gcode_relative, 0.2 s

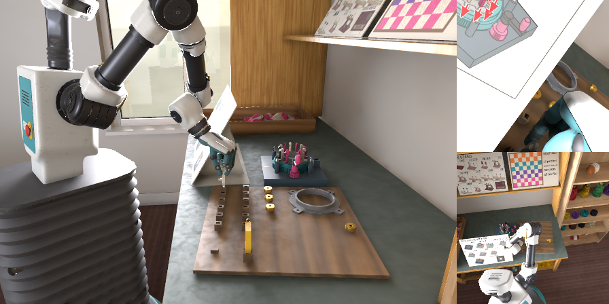R 356 -327 76, 0 0 -100, 68 -73 0, 0, tips 15 38 124, 16 56 125, 6 44 65, -10 41 57, -22 41 52. Base. Camera -241 -1035 477, 62 71 -34, 75 -66 -2

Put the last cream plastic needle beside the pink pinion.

G91 G1 X-0.6 Y-0.4 Z10.5
M100 (ring) -1.0 0.8 -0.4
